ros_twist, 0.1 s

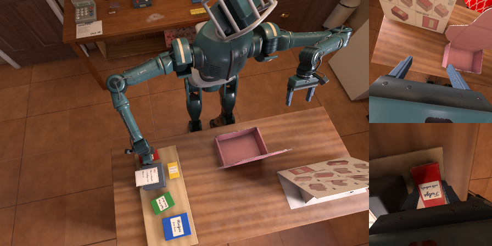R 393 -484 882, 0 0 -100, -100 -8 0, 55. L 368 265 1172, 50 0 -86, 0 -100 0, 88. Base. Camera 699 -326 1984, -39 7 -92, 22 98 -2

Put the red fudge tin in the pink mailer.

right_twist: {linear: {x: 0.001, y: 0.007, z: 0.038}, angular: {x: 0.00, y: 0.00, z: 0.00}}
right_gripper: {position: 0.048}
left_twist: {linear: {x: 0.000, y: 0.000, z: 0.000}, angular: {x: 0.00, y: 0.00, z: 0.00}}
left_gripper: {position: 0.088}
cmd_vel: {linear: {x: 0.000, y: 0.000}, angular: {z: 0.00}}
